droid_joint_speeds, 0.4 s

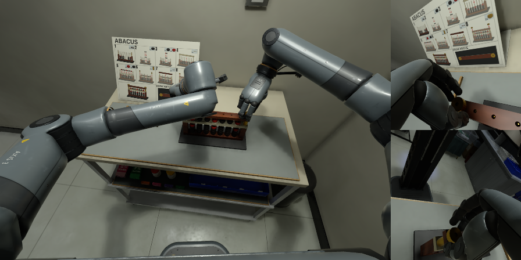R joints 62 56 -53 81 116 -99 -97, 552 -212 179, 1 0 -100, -71 70 -1, 30, tips 16 24 123, 26 69 124, 6 70 125, -13 41 66. L joints 61 30 -66 100 32 -107 107, 591 24 180, 1 0 -100, -81 -58 -1, 29, tips 17 -24 124, 26 -70 125, 6 -69 125, -13 -40 66. Torso joints 686. Camera 125 -2 634, 62 -2 -79, -3 -100 0

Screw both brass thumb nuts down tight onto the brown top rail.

[0.00, 0.00, 0.00, 0.01, 0.00, 0.01, 0.02, 0.78, 0.000, 0.010, 0.000, 0.000, -0.010, 0.000, 0.000, -0.013, 0.000, 0.000, 0.000, 0.000, -0.01, 0.00, 0.01, 0.01, 0.00, 0.01, 0.00, 0.82, 0.000, -0.018, 0.000, 0.000, 0.012, -0.002, 0.000, 0.015, 0.000, 0.000, 0.000, 0.000, 0.000]
